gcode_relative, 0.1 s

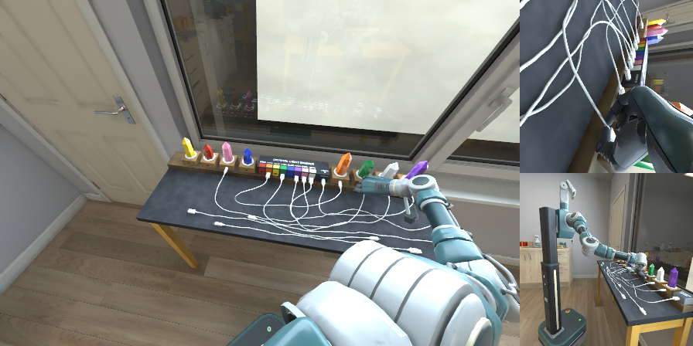R 258 -684 47, 42 -42 -80, 70 71 0, 0, tips 19 37 106, 19 55 107, 6 44 70, -10 41 62, -21 39 57. Base. Head -35 48. Camera 113 -51 695, 55 -38 -74, -57 -82 0

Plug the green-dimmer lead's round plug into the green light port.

G91 G1 X-1.1 Y1.2 Z2.4 A0.0 B0.0 C0.0 S1.9
M100 (index) 0.0 1.3 0.0
M100 (ring) 0.0 -0.2 1.2
M100 (base) 0.2 -0.3 0.0
